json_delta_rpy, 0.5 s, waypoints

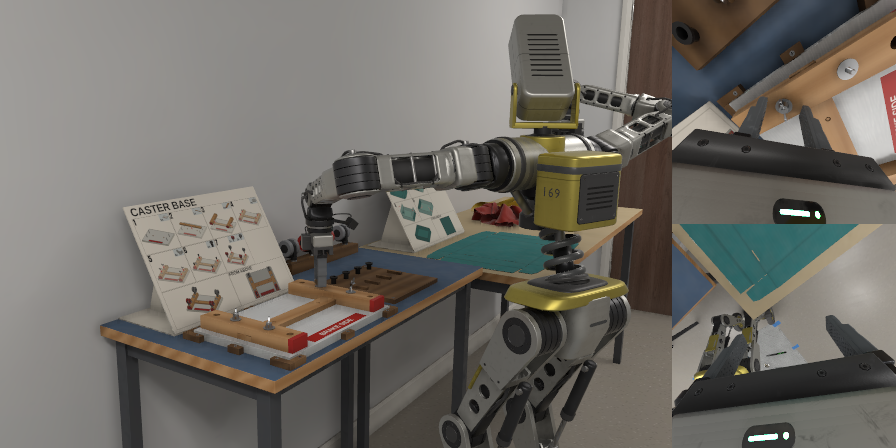R 292 -408 319, 0 0 -100, 0 -100 0, 110. L 323 440 65, 0 -1 -100, -92 39 0, 46. Base. Camera -991 1247 506, 82 -53 -19, -54 -84 0

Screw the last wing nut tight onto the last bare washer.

{"left": {"position": {"x": 3.6, "y": -6.7, "z": 36.2}, "rotation": {"roll": 0.0, "pitch": 0.0, "yaw": 9.9}}}
